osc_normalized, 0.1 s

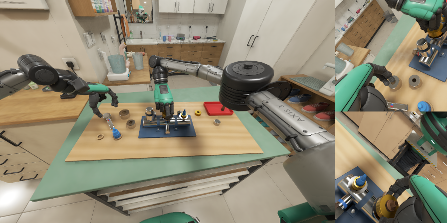R 511 -97 977, 0 1 -100, -100 -6 -1, 41, tips 16 18 125, 24 74 125, 6 74 125, -11 43 56, -22 42 51. L 517 152 1032, 0 0 -100, -81 58 0, 58, tips 15 -10 124, 24 -83 125, 6 -83 125, -10 -41 66, -21 -39 60. Base. Head -11 36. Camera 128 -17 1333, 73 -16 -67, -19 -98 2

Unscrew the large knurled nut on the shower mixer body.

[0.000, 0.000, 0.000, 0.000, 0.000, 0.000, 0.45, -0.008, -0.054, 0.014, 0.007, 0.032, 0.004, 0.000, 0.026, 0.009, 0.000, 0.000, 0.000, 0.000, 0.000, 0.000, 0.000, 0.000, 0.000, 0.000, 0.000, 0.000, -0.23, 0.000, 0.000, 0.000, 0.000, 0.000, 0.000, 0.000, 0.000, 0.000, 0.000, 0.000, 0.000, 0.000, 0.000, 0.000, 0.000, 0.000, 0.000, 0.000, 0.000]
